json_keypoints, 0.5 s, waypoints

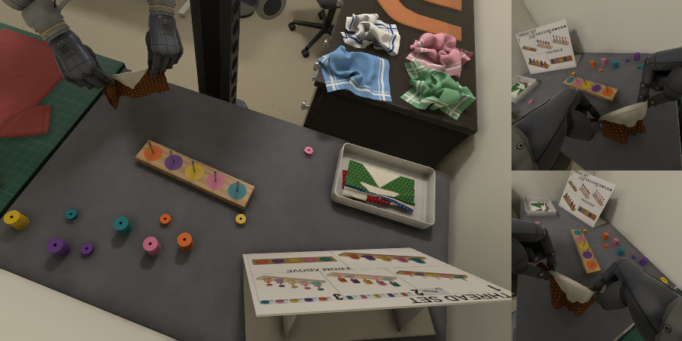R 457 -41 144, -26 26 -93, 71 70 0, 0, tips 8 41 123, 19 46 124, 6 45 63, -10 43 56, -22 42 50. L 379 36 145, 26 -26 -93, -71 -70 0, 0, tips 15 -39 124, 16 -53 125, 7 -45 63, -10 -43 56, -22 -42 51. Base. Camera 890 443 740, -49 -9 -87, -33 94 9
{"right": {"points": [488.4, -72.2, 255.7, 449.7, -47.6, 144.3, 464.0, -33.6, 144.3], "thumb": [7.8, 41.3, 123.1], "index": [19.2, 46.4, 124.2], "middle": [6.5, 45.1, 62.7], "ring": [-10.3, 43.2, 56.1], "little": [-22.4, 42.2, 50.5]}, "left": {"points": [347.5, 67.6, 255.9, 372.1, 29.1, 144.5, 386.3, 43.2, 144.6], "thumb": [15.4, -39.4, 123.6], "index": [16.5, -53.1, 124.8], "middle": [6.9, -44.7, 62.6], "ring": [-9.8, -43.1, 56.2], "little": [-21.9, -42.0, 51.2]}, "base": [0.0, 0.0, 0.000]}

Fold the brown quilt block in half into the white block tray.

{"right": {"points": [488.4, -72.2, 255.7, 449.8, -47.7, 144.3, 464.0, -33.6, 144.3], "thumb": [15.8, 49.3, 121.1], "index": [19.2, 38.4, 120.2], "middle": [6.5, 45.0, 62.8], "ring": [-10.8, 43.7, 55.5], "little": [-22.1, 42.1, 50.4]}, "left": {"points": [347.4, 67.8, 255.4, 372.0, 29.3, 144.0, 386.2, 43.4, 144.1], "thumb": [17.3, -57.3, 116.6], "index": [19.4, -36.2, 117.9], "middle": [6.8, -44.9, 63.2], "ring": [-9.9, -42.6, 56.4], "little": [-21.3, -41.9, 51.5]}}
